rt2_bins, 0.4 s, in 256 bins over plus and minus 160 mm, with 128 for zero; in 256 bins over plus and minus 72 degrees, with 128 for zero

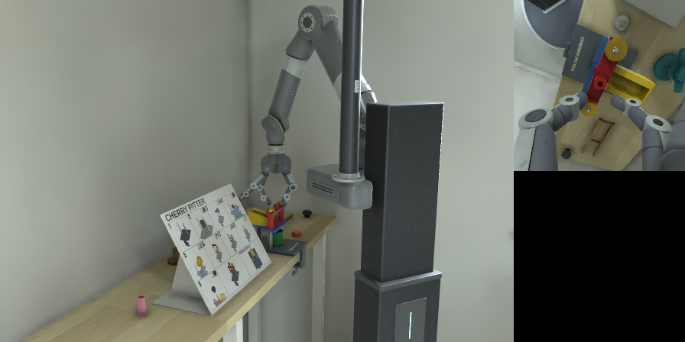R 431 128 173, 0 -1 -100, 48 88 -1, 35, tips 0 -30 176, 30 124 157, 0 28 178, -30 123 159. Base. Camera -1245 994 654, 89 -42 -19, -43 -90 0

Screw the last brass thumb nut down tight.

0 135 112 128 128 128 128 199 128 123 129 128 128 128 128 128 128 128 128 128 128 128 128
